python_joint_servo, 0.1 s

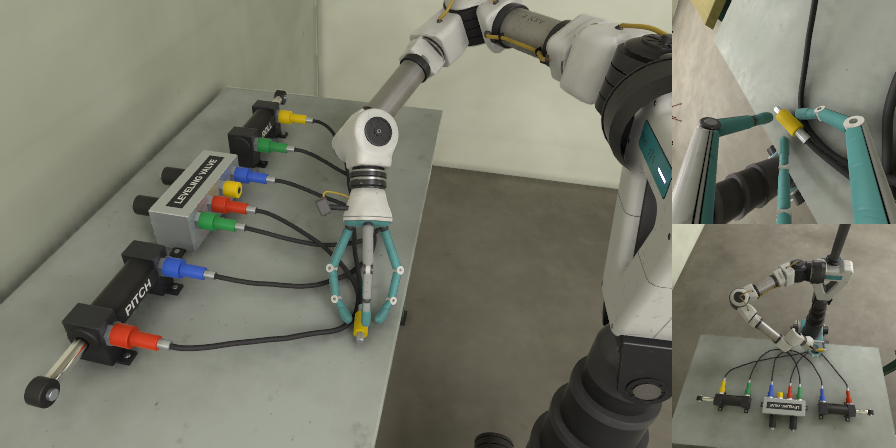R joints 98 56 -121 117 -59 38 -68, 384 -14 25, -13 65 -74, 16 -73 -67, 38, tips 0 -25 200, 26 10 200, -21 12 199. Torso joints 299. Base. Camera 295 543 644, 19 -77 -61, -97 -24 0
arm.servo_j([1.710, 0.981, -2.116, 2.037, -1.024, 0.655, -1.191])
arm.gripper.move(0.038)
arm.move_thumb(0.000, -0.025, 0.200)
arm.move_index(0.026, 0.010, 0.200)
arm.move_middle(-0.021, 0.012, 0.199)
torso.move(0.299)
base.move(0.000, 0.000, 0.000)

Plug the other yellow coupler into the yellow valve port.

arm.servo_j([1.702, 0.978, -2.120, 2.042, -1.035, 0.652, -1.191])
arm.gripper.move(0.035)
arm.move_index(0.018, 0.013, 0.200)
arm.move_middle(-0.021, 0.012, 0.200)
